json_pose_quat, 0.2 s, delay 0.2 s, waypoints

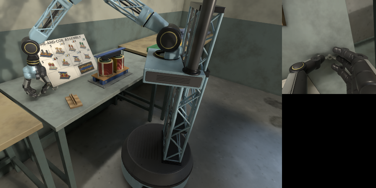R 801 184 817, 6 5 -100, 77 64 8, 34, tips 0 -24 174, 30 19 175, 0 33 179, -30 18 175. Base. Camera 137 994 1394, 4 -85 -53, -99 -10 8
{"arm": {"position": [0.801, 0.184, 0.817], "rotation": [0.017, 0.425, 0.905, 0.035], "gripper": 0.034, "thumb": [0.000, -0.024, 0.174], "index": [0.030, 0.019, 0.175], "middle": [0.000, 0.033, 0.179], "ring": [-0.030, 0.018, 0.175]}, "base": [0.000, 0.000, 0.000]}

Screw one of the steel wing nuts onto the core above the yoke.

{"arm": {"position": [0.774, 0.161, 0.896], "rotation": [0.017, 0.433, 0.901, 0.035], "gripper": 0.020, "thumb": [0.000, -0.017, 0.173], "index": [0.030, 0.019, 0.176], "middle": [0.000, 0.018, 0.176], "ring": [-0.030, 0.019, 0.176]}, "base": [0.000, 0.000, -0.001]}
